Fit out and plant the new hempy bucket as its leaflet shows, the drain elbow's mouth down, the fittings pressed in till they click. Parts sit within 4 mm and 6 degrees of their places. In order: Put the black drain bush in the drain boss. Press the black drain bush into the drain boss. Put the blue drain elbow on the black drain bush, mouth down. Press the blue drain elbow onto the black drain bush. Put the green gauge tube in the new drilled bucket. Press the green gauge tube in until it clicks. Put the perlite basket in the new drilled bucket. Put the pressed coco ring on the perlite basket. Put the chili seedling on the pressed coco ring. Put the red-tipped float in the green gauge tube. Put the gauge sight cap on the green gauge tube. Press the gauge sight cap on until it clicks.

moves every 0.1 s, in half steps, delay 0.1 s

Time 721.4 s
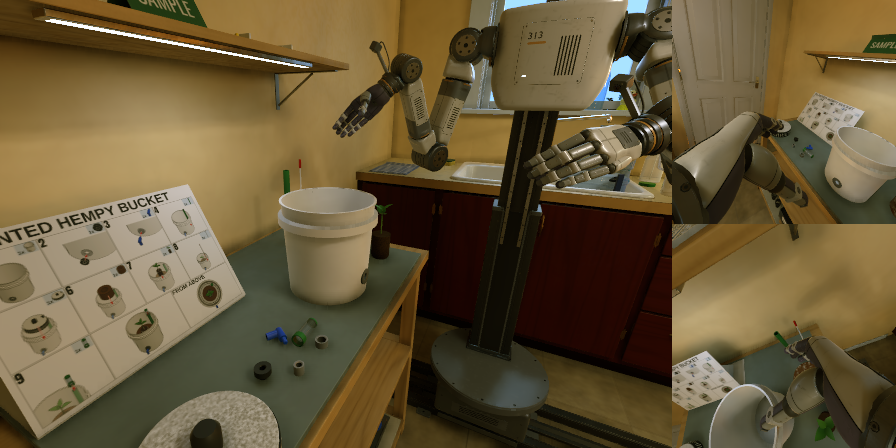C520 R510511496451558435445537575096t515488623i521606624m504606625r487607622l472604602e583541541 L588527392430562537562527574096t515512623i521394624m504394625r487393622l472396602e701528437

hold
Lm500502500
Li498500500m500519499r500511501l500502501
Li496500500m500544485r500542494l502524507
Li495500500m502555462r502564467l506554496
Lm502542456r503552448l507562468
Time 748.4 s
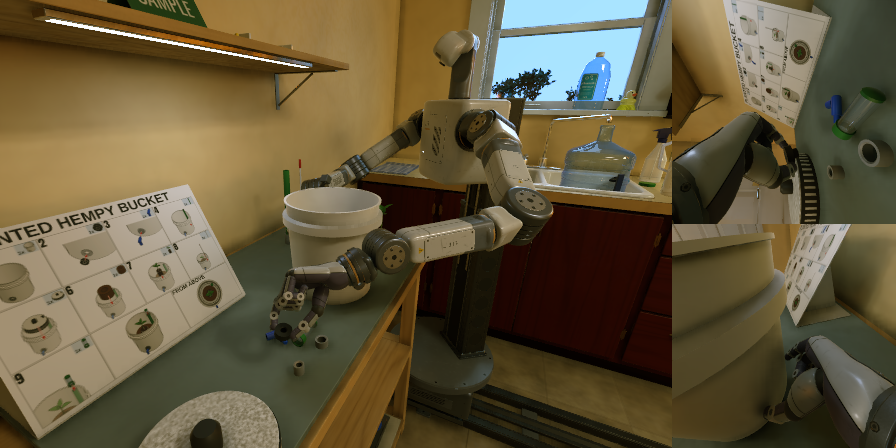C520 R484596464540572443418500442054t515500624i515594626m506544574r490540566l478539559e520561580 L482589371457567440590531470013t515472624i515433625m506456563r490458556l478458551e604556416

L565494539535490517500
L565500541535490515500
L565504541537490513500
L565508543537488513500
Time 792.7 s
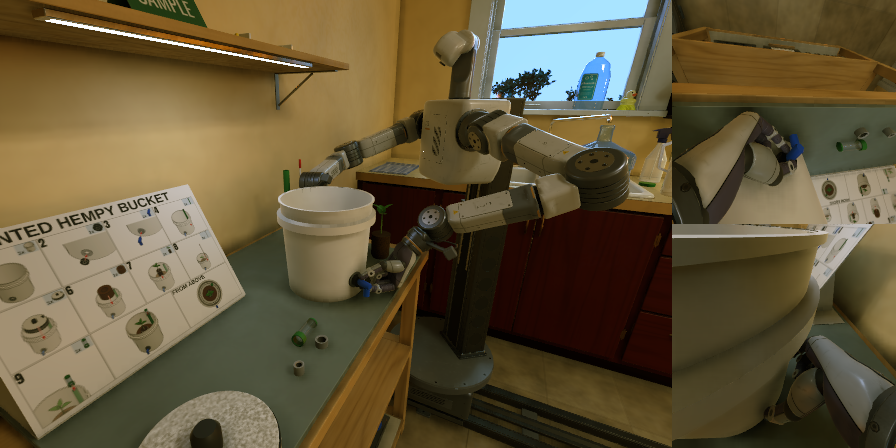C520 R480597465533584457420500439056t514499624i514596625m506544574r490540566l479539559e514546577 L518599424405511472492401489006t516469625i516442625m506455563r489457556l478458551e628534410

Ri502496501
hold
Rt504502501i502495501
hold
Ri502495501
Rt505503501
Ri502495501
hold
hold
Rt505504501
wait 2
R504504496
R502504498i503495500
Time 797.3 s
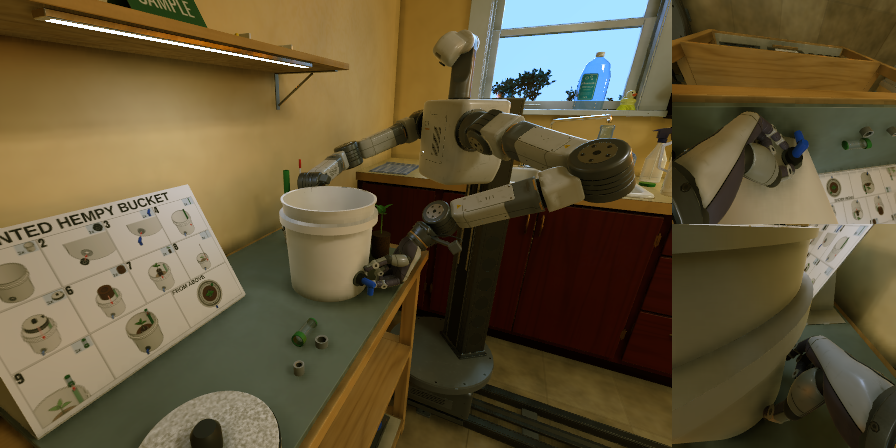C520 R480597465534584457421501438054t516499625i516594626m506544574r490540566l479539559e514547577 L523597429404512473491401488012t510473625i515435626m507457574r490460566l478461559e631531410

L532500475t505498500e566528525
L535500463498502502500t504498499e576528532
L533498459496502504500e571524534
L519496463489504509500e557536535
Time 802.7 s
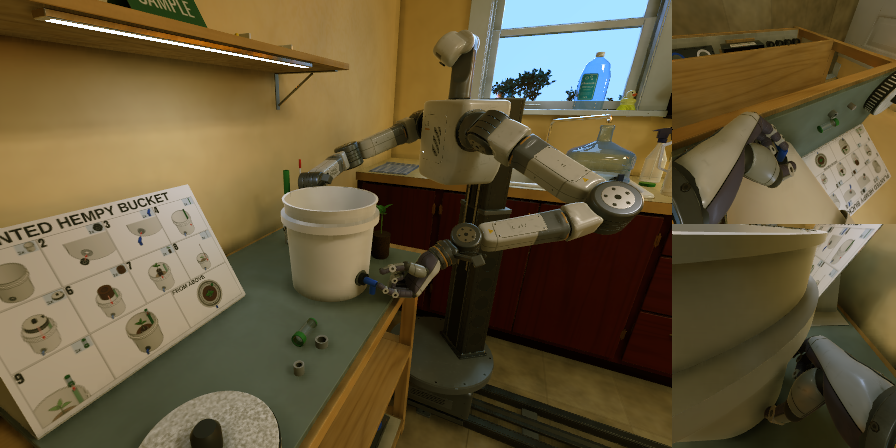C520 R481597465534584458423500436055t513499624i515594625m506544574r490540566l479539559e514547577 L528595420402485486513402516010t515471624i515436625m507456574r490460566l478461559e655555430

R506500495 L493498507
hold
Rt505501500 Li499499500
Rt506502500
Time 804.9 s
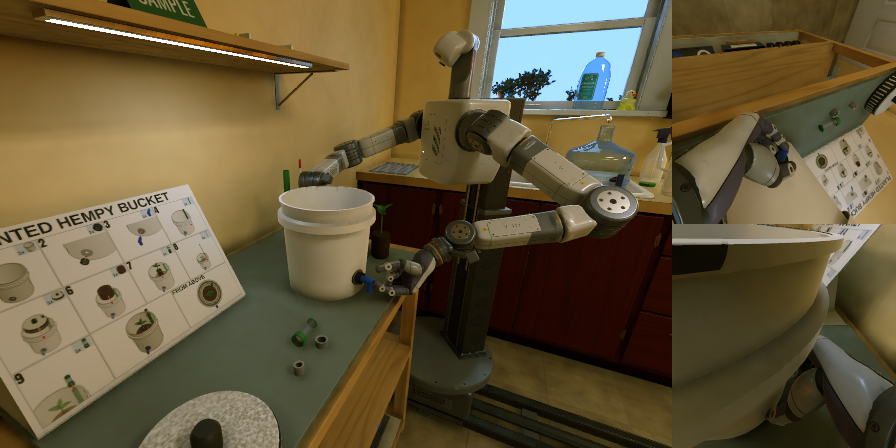C520 R481597465533585459422500437057t511499624i513598625m506544574r490540566l479539559e513546577 L527595422402486484511402517009t515471624i516437625m507456574r490460566l478461559e654557430

Rt517506501 L482490521i495495501
R532496475t519506501i507488502 L482490523
R534496473 L480490522i495495500
R536496471t521507501i508487503 L480488524i494495500
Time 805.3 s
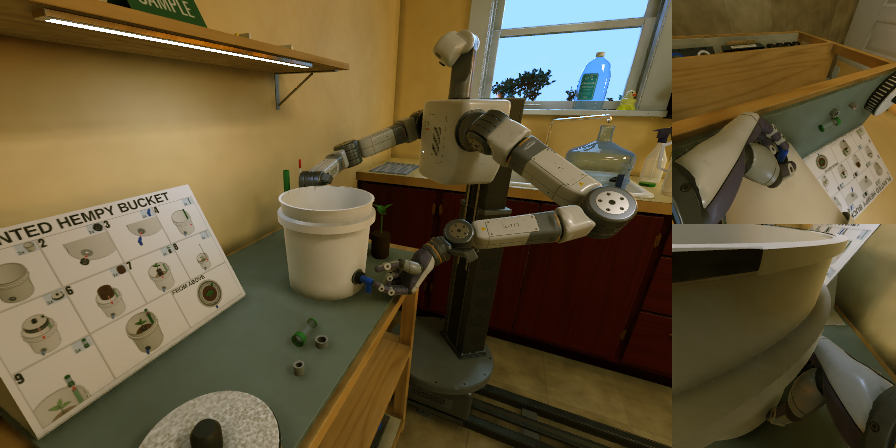C520 R480597465533585459422500438058t510498624i513597624m506544574r490540566l479539559e513546577 L526595422402487483510402517010t515471624i516436625m507456574r490460566l478461559e653558430

R539496469i508486503 L478488524
Rt522508501 L478488526
Rt524508501i509484503
R541496467t525509501 Li493494501
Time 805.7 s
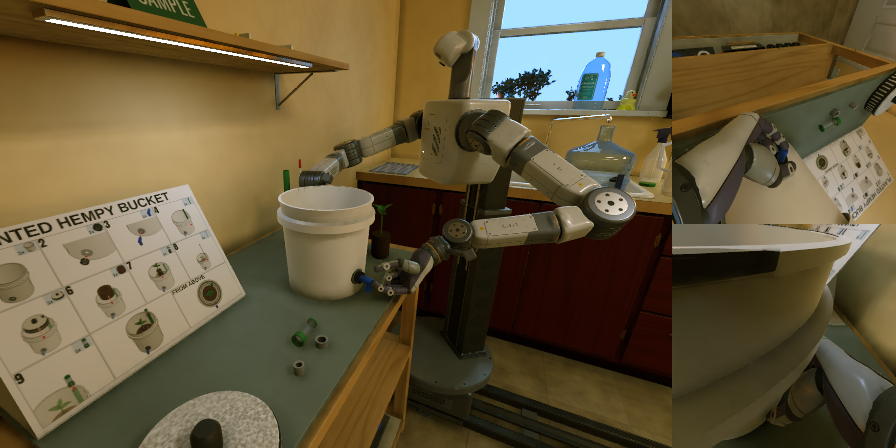C520 R480597465532586460422500438058t510498624i513598625m506544574r490540566l479539559e513545577 L526595423402487483510402517010t515471624i516436625m507456574r490460566l478461559e653558430

Ri509483503
Rt526510501i509482503 Li492494501
Rt527510500i510481502
Rt527511500
Ri510480502 Li492493501
Rt527512500
R541496467t527513500i509480502 L480486524i492492502
R539496469t527514500i509479502 L482486523
R536496471t528514500 L482488519i492491501
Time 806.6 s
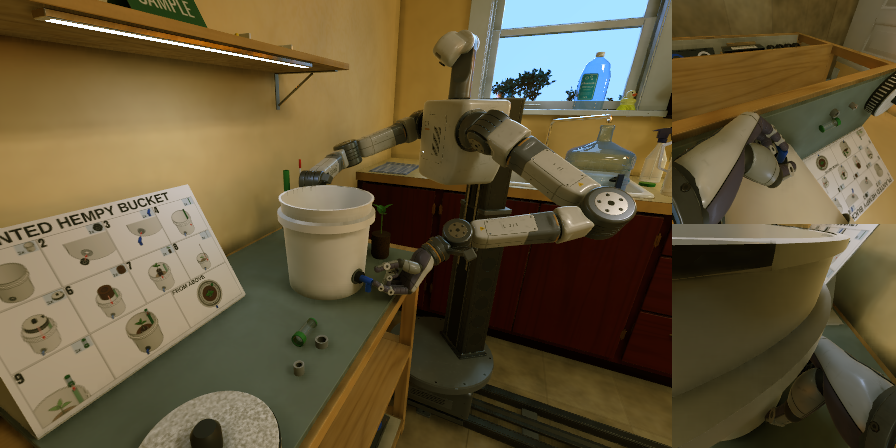C520 R480597466532586460422500438058t512497624i515597625m506544574r490540566l479539559e513545578 L526595423402487483510402518009t515471624i515436626m507456574r490460566l478461559e653558430

R534498473t527515500i508478502 L485490517
R532498473 L485490515
R528500474t525516500 L487492515
R526500478t523517500 L489494513
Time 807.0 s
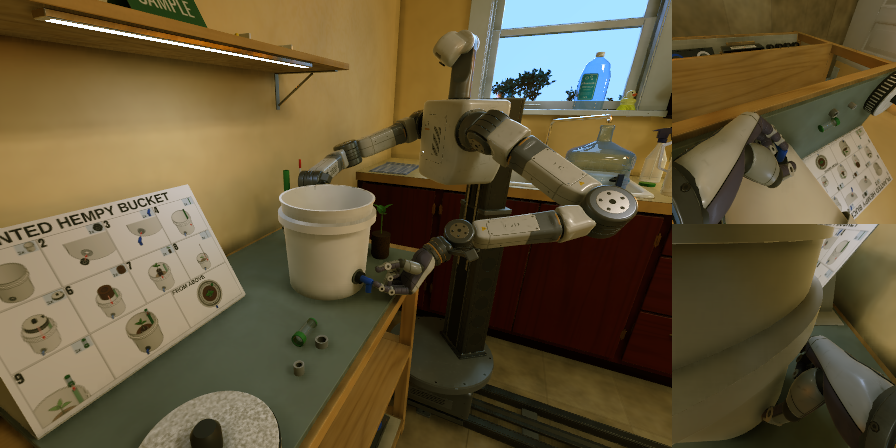C520 R480596466532585459422500437058t517496624i517595625m506544574r490540566l479539559e513546578 L526595422402487483510402517010t515471624i515435626m507456574r490460566l478461559e653557430

R524500480t522518500i505479501 L491494511i493493500
R522500482t520519500 L491496509
R517500483t518519500 L493496509
R515502485t516520500 L493498507i493494500
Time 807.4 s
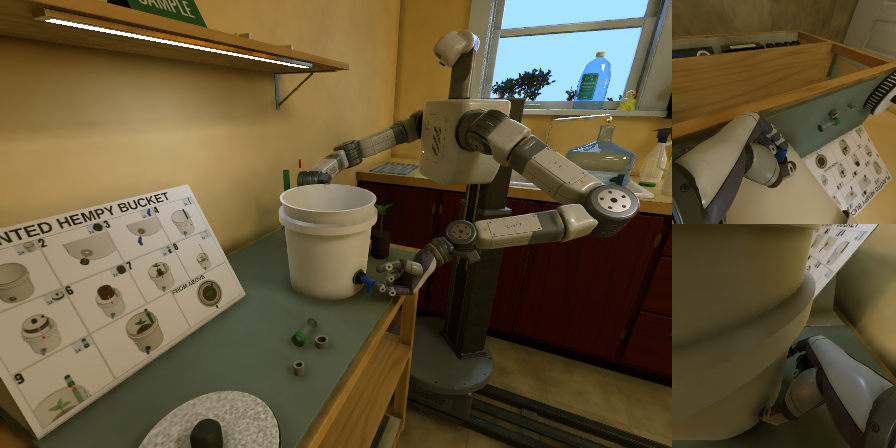C520 R479596466533585459423499437058t522495624i521594626m506544574r490540566l479539559e513546578 L527595421402486484512402517011t515471624i515434626m507456574r490460566l478461559e654556430

R513502487t514521500i501480501 L496498506
R511502489t512522500 L498498502
R507502491t509521501i499482501 L498500502
R504502494t507519500 L500500500i494495499
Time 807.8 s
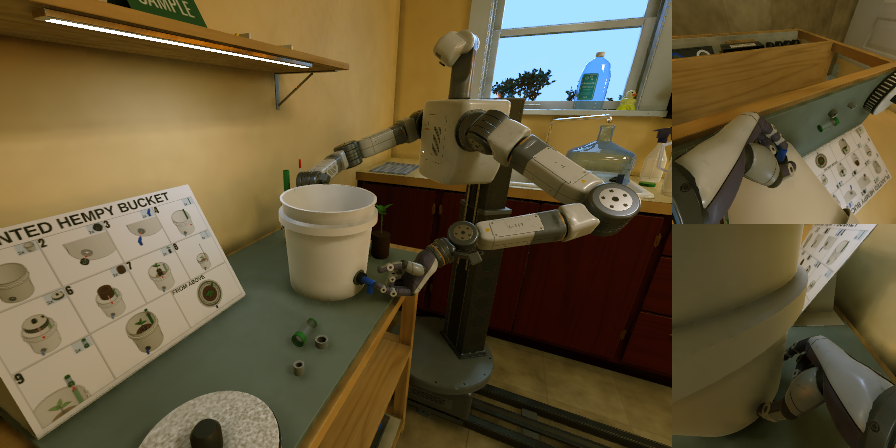C520 R479597466534585459423499436052t525500624i520590627m506544574r490540566l479539559e513547578 L528595421402485485512402516011t515471624i515434626m507456574r490460566l478461559e655556430

R502502498t505516500i500487500 L504500498
R498502500t503509500i500493500 L509500493i494496499
Rt500501500i499500500 L515502485
R498500500t494495500i497510499 L520502482i498503499
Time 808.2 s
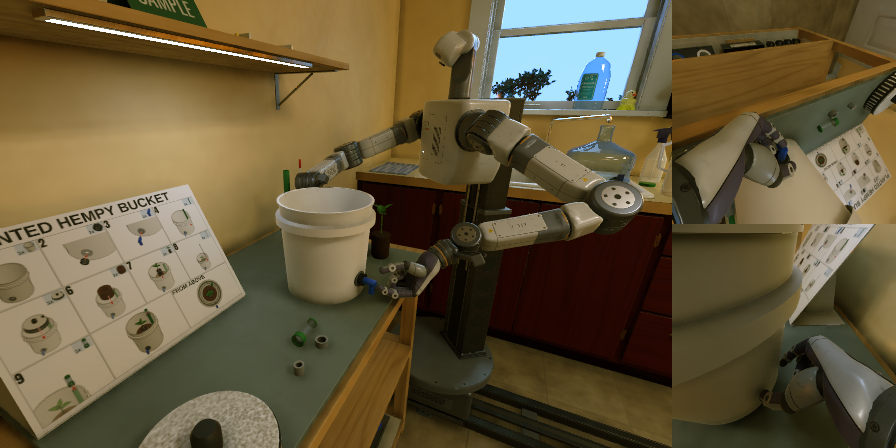C520 R478597467534584458423500436030t529515625i519578627m506544574r490540566l479539559e514547578 L529595419402485486513402515013t515471624i514429626m507456574r490460566l478461559e656554430

Rt489488500i496514499 L517502483i500506499
Rt489486499i497513498 L511502489i501506499
Rt492489499i498508499
hold
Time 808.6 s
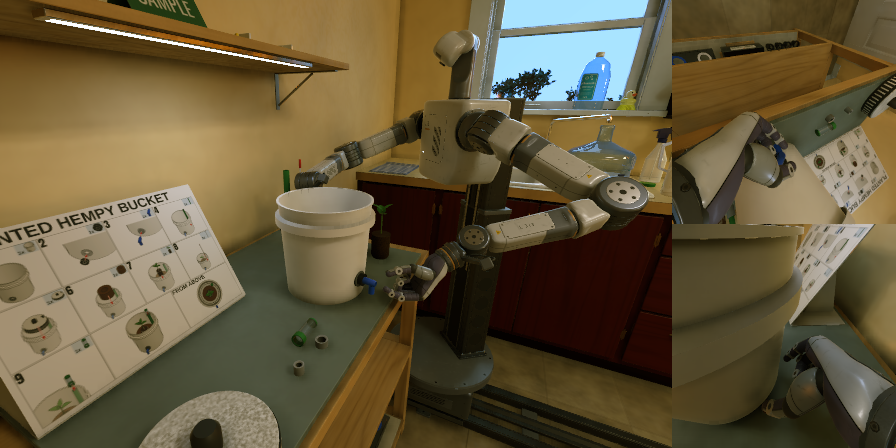C520 R478597467534584458423500436051t517502625i515593625m506544574r490540566l479539559e514547578 L532595417402484486513402515010t515471624i515435625m507456574r490460566l478461559e658552430

Rt498497500 Li500501500
hold
hold
R500494504 L504498496t501514500i500487500
R499488508 L509496489502498504500t501517500i500483500
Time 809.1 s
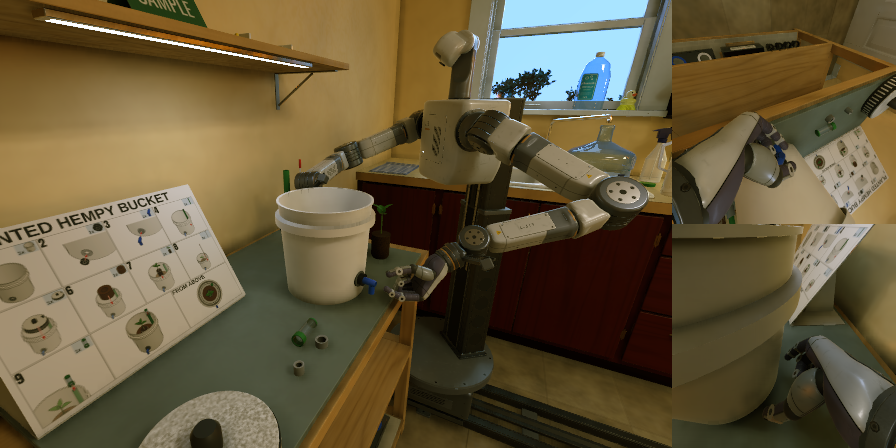C520 R478597467534584458423500436055t515499625i515594625m506544574r490540566l479539559e513547578 L532595417402484486513402515014t515473624i515433625m507456574r490460566l478461559e658552430

R497474516502500500500 L514490473507494509500t500515500
R498462524502502498500 L517484459511488515500i500493500
R501446532505508492500 L520476447514484519500
R511438537507512489500e476456542 L521468441516480523500
